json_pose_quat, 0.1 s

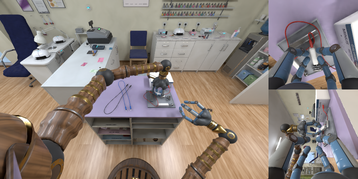R 577 -282 104, 63 78 2, -54 45 -71, 35, tips 0 -27 178, 27 0 179, 0 27 179, -27 0 179. L 719 -100 56, -1 0 -100, 90 43 -1, 34, tips 0 26 176, 22 -11 174, 3 -27 176, -27 7 176. Base. Camera 116 12 701, 68 12 -72, 17 -98 0
{"right": {"position": [0.577, -0.282, 0.104], "rotation": [0.711, -0.522, 0.469, 0.036], "gripper": 0.035, "thumb": [0.000, -0.027, 0.178], "index": [0.027, 0.000, 0.179], "middle": [0.000, 0.027, 0.179], "ring": [-0.027, 0.000, 0.179]}, "left": {"position": [0.719, -0.100, 0.056], "rotation": [0.003, -0.536, -0.844, 0.002], "gripper": 0.034, "thumb": [0.000, 0.026, 0.176], "index": [0.022, -0.011, 0.174], "middle": [0.003, -0.027, 0.176], "ring": [-0.027, 0.007, 0.176]}, "base": [0.000, 0.000, 0.000]}

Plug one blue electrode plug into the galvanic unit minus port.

{"right": {"gripper": 0.036, "index": [0.028, 0.000, 0.179], "middle": [0.000, 0.027, 0.178]}, "left": {"position": [0.719, -0.101, 0.102], "rotation": [0.003, -0.536, -0.844, 0.003], "gripper": 0.035, "thumb": [0.000, 0.028, 0.177], "index": [0.026, -0.008, 0.175], "middle": [0.002, -0.028, 0.177], "ring": [-0.028, 0.006, 0.177]}}
